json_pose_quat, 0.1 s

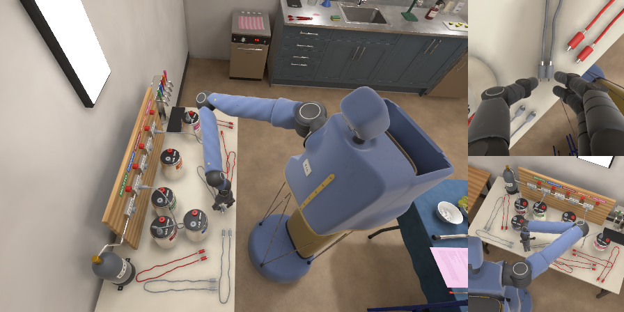R 467 -206 71, -1 1 -100, -97 -26 1, 28, tips 0 -26 176, 15 24 178, -15 25 178. Base. Camera 657 349 1460, -21 -53 -82, -95 29 6
{"arm": {"position": [0.467, -0.206, 0.071], "rotation": [0.001, -0.793, 0.609, 0.005], "gripper": 0.028, "thumb": [0.000, -0.026, 0.176], "index": [0.015, 0.024, 0.178], "middle": [-0.015, 0.025, 0.178]}, "base": [0.000, 0.000, 0.000]}

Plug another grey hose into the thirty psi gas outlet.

{"arm": {"position": [0.461, -0.214, 0.062], "rotation": [-0.001, -0.789, 0.614, 0.002], "thumb": [0.000, -0.026, 0.177]}}
